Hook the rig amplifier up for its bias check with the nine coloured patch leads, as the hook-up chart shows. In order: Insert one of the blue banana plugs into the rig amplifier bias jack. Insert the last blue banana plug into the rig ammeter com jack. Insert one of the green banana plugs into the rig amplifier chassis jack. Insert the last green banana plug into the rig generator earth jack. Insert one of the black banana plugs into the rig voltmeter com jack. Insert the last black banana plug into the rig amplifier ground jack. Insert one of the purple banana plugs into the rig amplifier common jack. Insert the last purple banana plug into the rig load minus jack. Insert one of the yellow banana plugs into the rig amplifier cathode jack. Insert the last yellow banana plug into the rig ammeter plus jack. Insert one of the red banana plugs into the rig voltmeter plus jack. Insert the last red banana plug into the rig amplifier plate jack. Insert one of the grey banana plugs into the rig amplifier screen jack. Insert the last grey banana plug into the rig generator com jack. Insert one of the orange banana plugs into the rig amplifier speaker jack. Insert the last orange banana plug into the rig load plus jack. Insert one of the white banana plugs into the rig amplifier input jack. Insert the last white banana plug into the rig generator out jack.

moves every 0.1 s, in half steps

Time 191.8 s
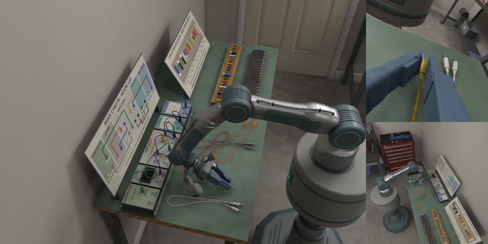C548 R534826453582542461465484408009e537722474

R496404525497508531500
R488410542497512535500
R481426558497516535500
R473448573499518535500
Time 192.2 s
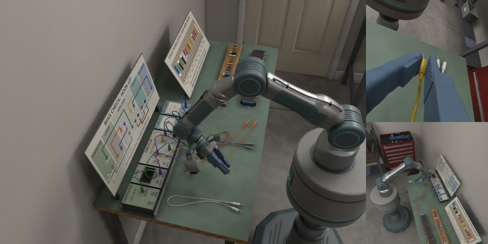C548 R531808463564561453461472412009e548698480

R470462580502518536500
R470472583503518536500
R471474585507518535500
R469476588509516535500
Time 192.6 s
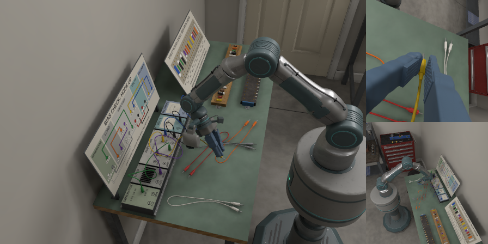C548 R524803480540575448458464417009e559686491

R467476586512514537500
R465478586512512537500
R465478588514512536500
R465478590518512536500
